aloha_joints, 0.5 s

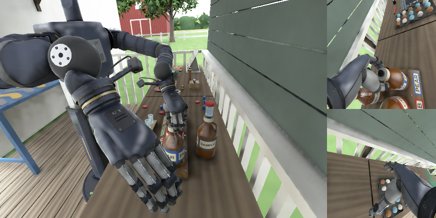R joints 91 65 -90 85 66 -62 44, 631 -441 347, 0 0 -100, 95 -30 0, 96, tips 15 -26 115, 21 120 115, 4 120 116, -13 121 113, -28 116 93. L joints 76 6 -89 77 55 -55 37, 573 -129 230, -1 0 -100, -74 67 0, 50, tips 15 -14 124, 23 -79 125, 6 -80 125, -9 -40 66, -21 -39 60. Torso joints 784. Base. Camera 753 -597 583, -37 80 -48, 92 39 -6
[1.319, 0.104, -1.560, 1.346, 0.964, -0.953, 0.647, 0.52, 0.015, -0.014, 0.124, 0.023, -0.079, 0.125, 0.006, -0.080, 0.125, -0.009, -0.040, 0.066, -0.021, -0.039, 0.060, 1.594, 1.130, -1.578, 1.491, 1.148, -1.089, 0.774, 1.00, 0.015, -0.026, 0.115, 0.021, 0.120, 0.115, 0.004, 0.120, 0.116, -0.013, 0.121, 0.113, -0.028, 0.116, 0.093, 0.784, 0.000, 0.000, 0.000]

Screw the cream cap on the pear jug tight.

[1.260, -0.074, -1.506, 1.282, 0.616, -1.451, 1.422, 0.50, 0.015, -0.015, 0.124, 0.024, -0.079, 0.125, 0.006, -0.079, 0.125, -0.009, -0.040, 0.065, -0.021, -0.039, 0.059, 1.596, 1.129, -1.578, 1.493, 1.146, -1.092, 0.776, 1.00, 0.015, -0.026, 0.115, 0.021, 0.120, 0.115, 0.004, 0.120, 0.116, -0.013, 0.121, 0.113, -0.028, 0.117, 0.093, 0.783, 0.000, 0.000, 0.000]
